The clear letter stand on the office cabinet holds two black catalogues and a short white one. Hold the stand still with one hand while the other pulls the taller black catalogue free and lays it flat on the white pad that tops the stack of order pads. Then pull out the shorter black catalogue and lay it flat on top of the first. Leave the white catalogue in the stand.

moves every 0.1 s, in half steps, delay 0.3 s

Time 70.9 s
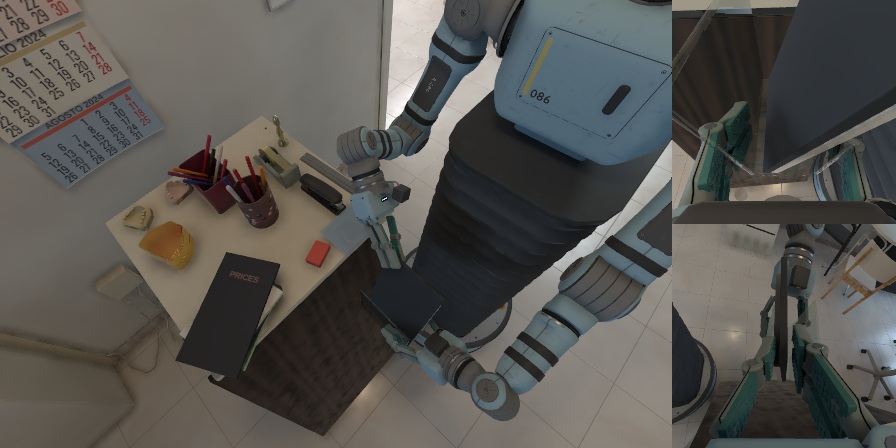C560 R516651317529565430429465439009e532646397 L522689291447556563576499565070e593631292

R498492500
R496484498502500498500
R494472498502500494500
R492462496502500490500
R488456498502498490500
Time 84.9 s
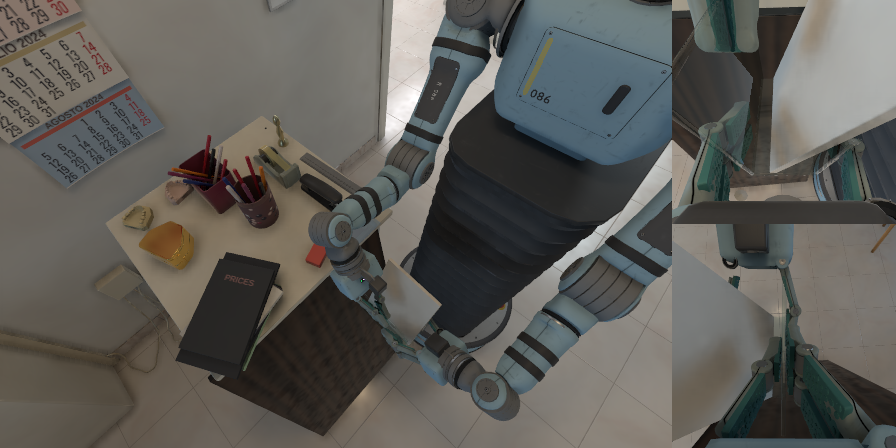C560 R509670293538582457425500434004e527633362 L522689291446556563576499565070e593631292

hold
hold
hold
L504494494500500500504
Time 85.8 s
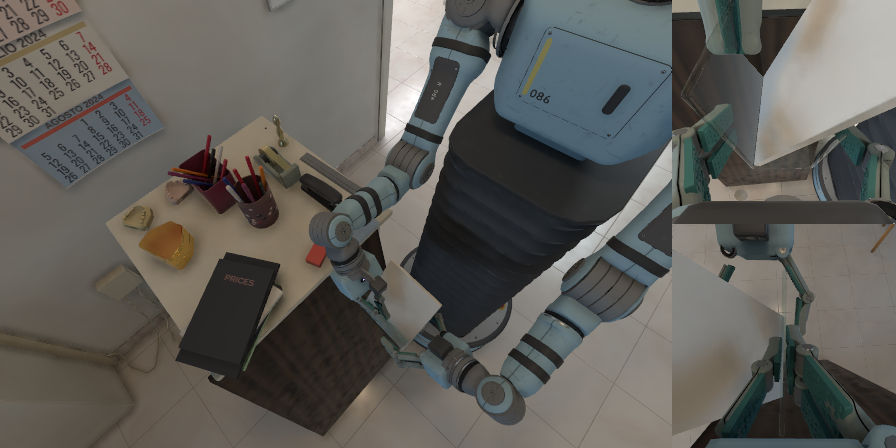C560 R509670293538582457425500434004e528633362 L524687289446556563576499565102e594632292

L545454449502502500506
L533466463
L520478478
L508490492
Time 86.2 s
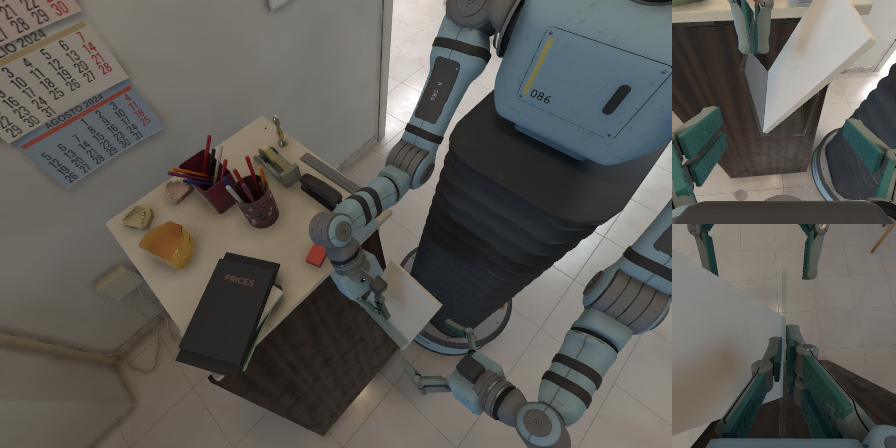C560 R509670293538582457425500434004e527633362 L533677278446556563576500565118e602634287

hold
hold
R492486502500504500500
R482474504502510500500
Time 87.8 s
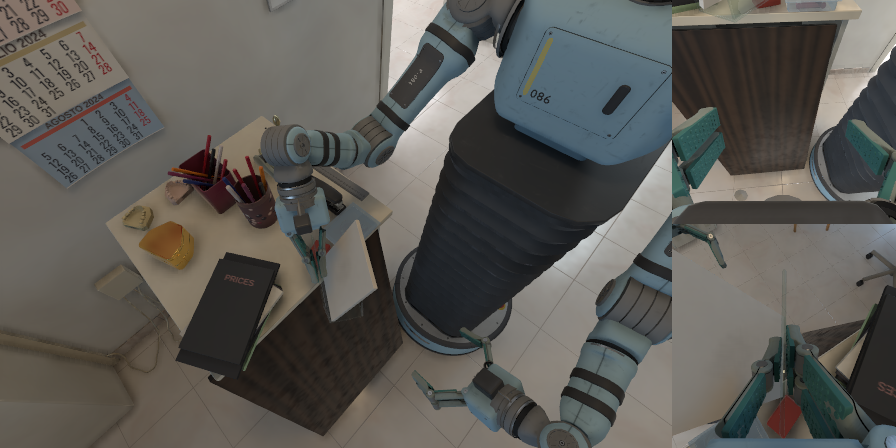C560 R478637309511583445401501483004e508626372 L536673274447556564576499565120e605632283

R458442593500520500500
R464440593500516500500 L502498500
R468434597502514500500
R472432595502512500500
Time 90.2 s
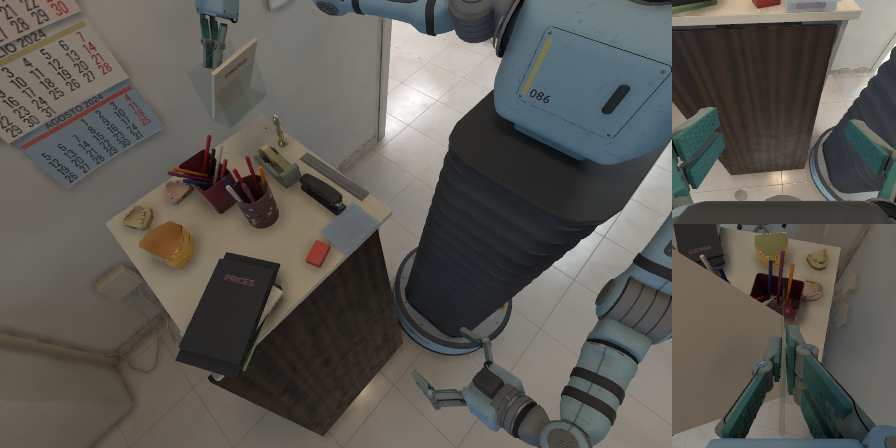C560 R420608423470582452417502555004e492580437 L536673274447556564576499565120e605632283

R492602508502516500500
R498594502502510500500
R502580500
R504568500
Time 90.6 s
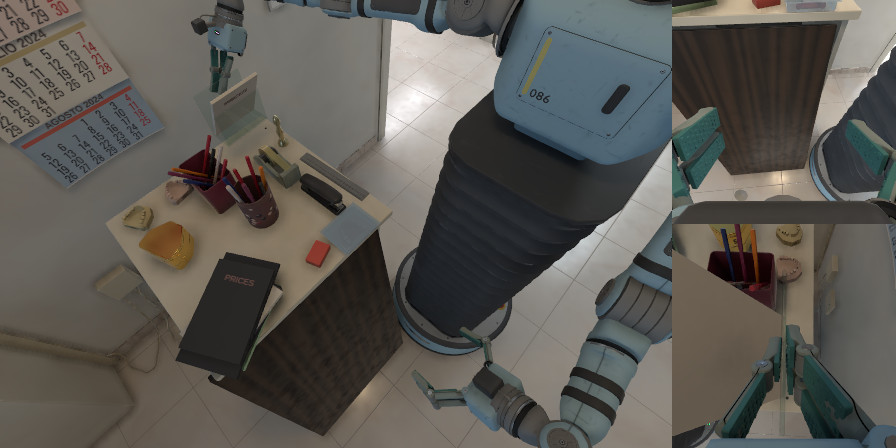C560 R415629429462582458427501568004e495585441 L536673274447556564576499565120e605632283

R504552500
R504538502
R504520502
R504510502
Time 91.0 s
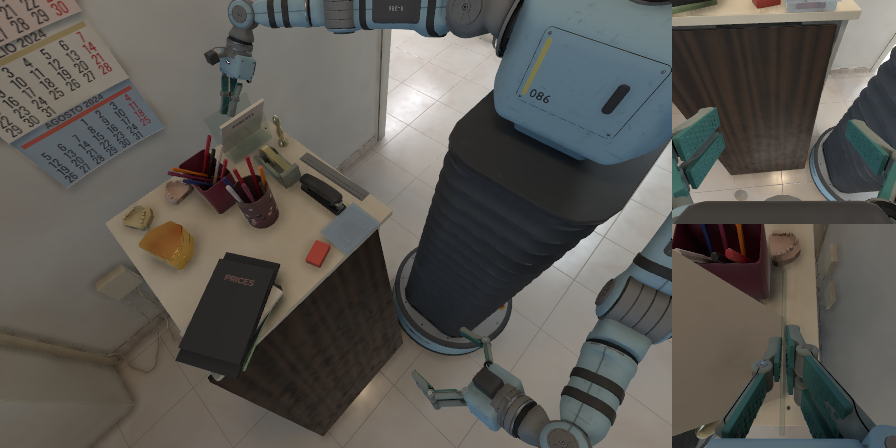C560 R414646428461583459429501570004e496593440 L536673274447556564576499565120e605632283

hold
R502502500
hold
hold
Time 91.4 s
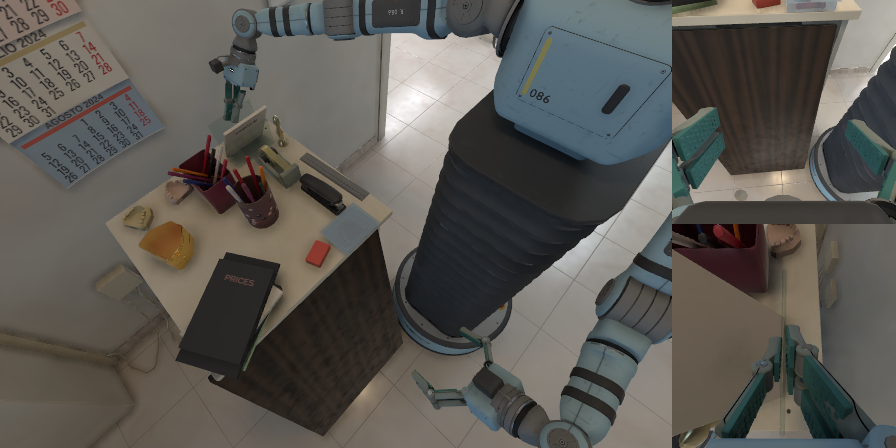C560 R415650429460582459429501571004e496596438 L536673274447556564576499565120e605632283

R500498500500500500500
hold
hold
hold
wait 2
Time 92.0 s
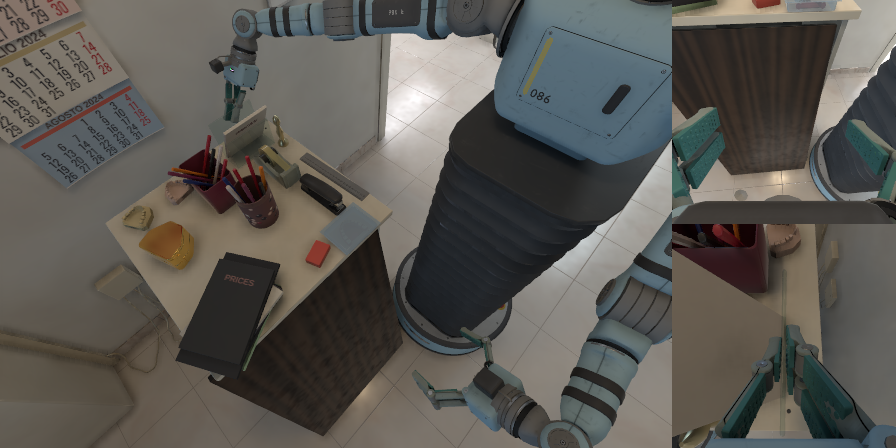C560 R415650429460582459429501571004e495596438 L537673274447556564576499565120e605632283

hold
hold
R502498500500500500518
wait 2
R500500500
hold
R500494498
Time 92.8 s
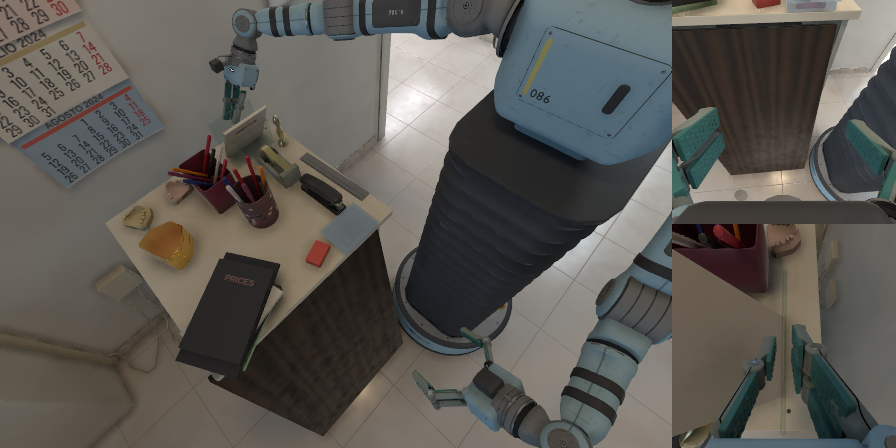C560 R415650429460582459429501571023e496596438 L537673274447556564576499565120e605632283

R502484498502500498504
R500464496
R500442496500500500522
R498424494
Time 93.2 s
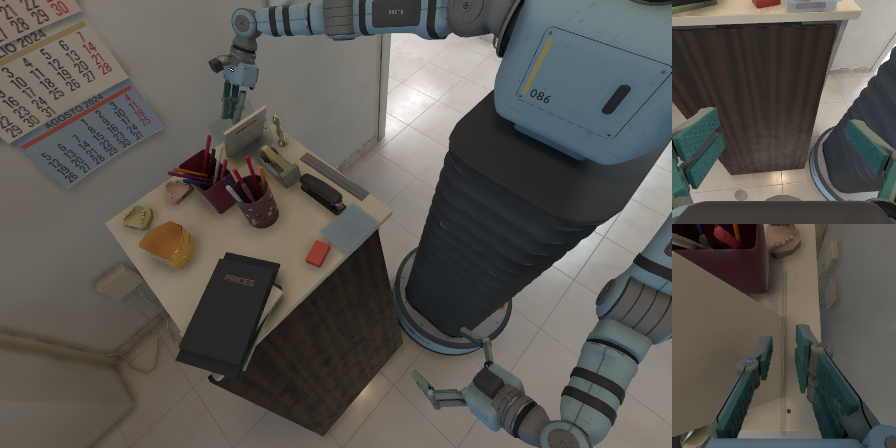C560 R415649429461582459429501571024e495596438 L536673274447556564576499565120e605632283

R498416490500500500538
R496416488
R494420486498498502529
R494434488
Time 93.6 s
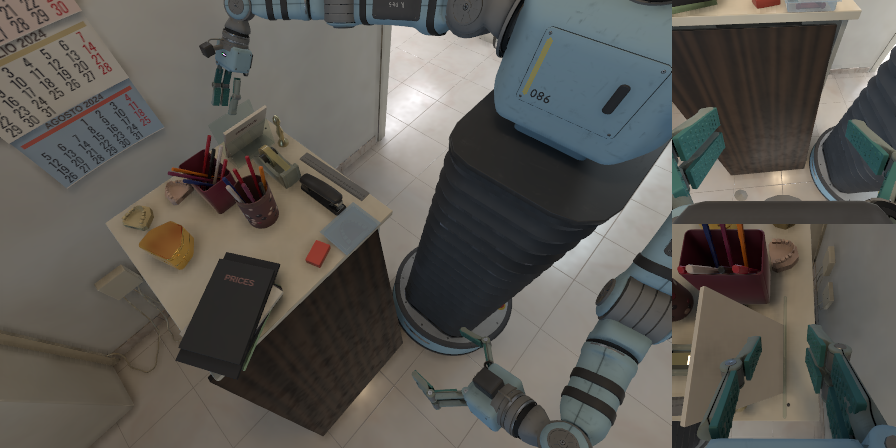C560 R414637428461583460429500571050e496590441 L537673274447556564576499565120e605632283

R496454490
R496474494
R498490498
hold
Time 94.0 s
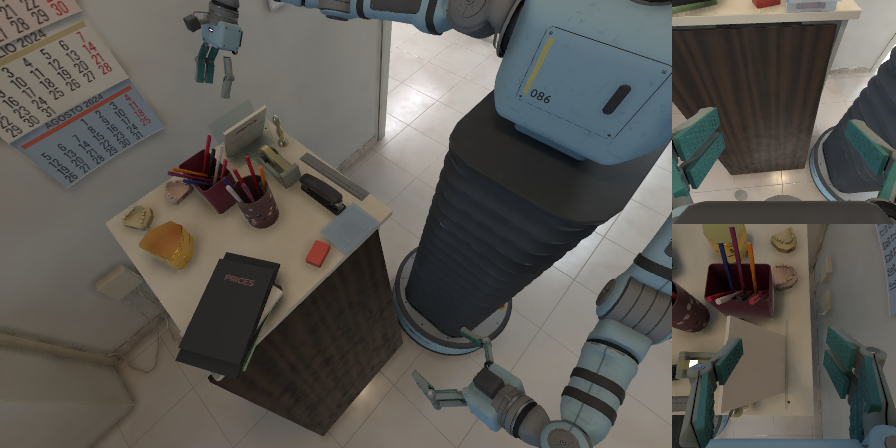C560 R413622425460583460429500571084e495586440 L537673274447556564576499565120e605632283

hold
hold
hold
hold
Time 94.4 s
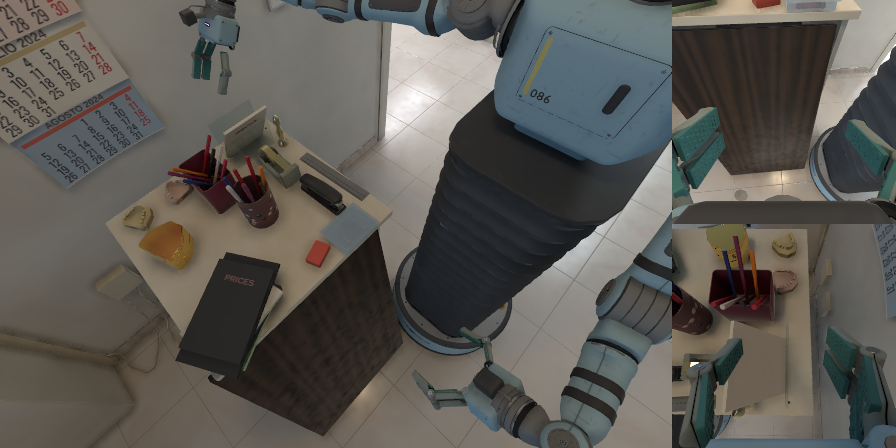C560 R413620425460582460429500570084e493585438 L537673274447556564576499565120e605632283

hold
hold
hold
hold
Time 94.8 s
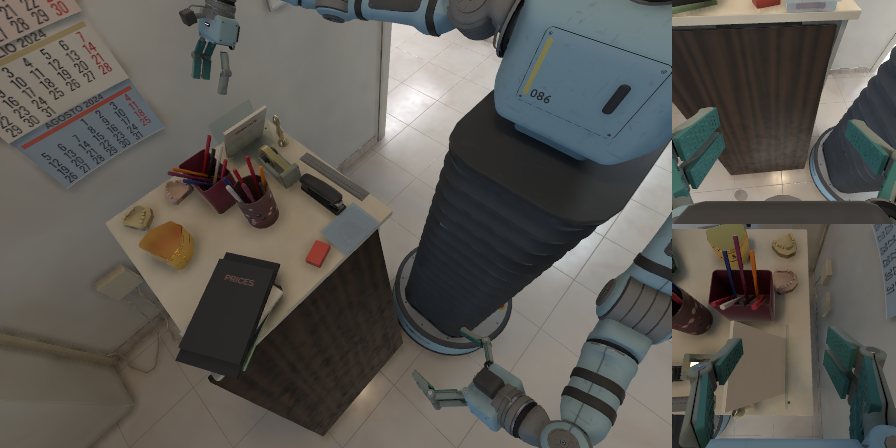C560 R413620425460582460429500570084e493585438 L537673274447556564576499565120e605632283

hold
hold
hold
hold
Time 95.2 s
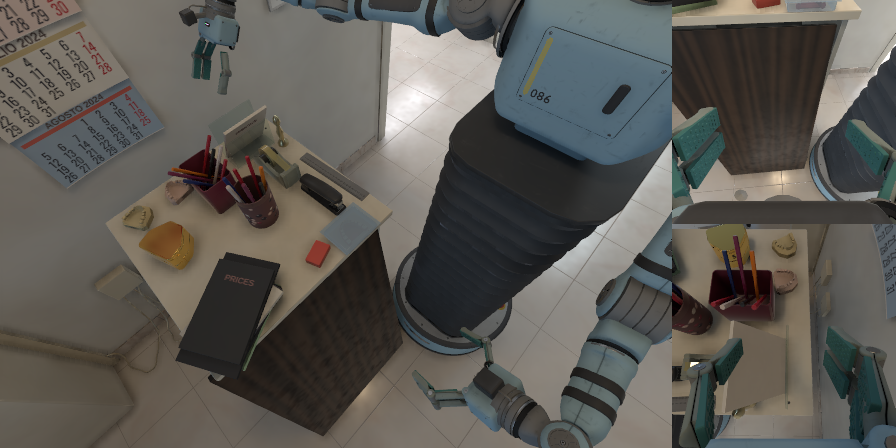C560 R413620425460582460429500570084e493585438 L537673274447556564576499565120e605632283

done
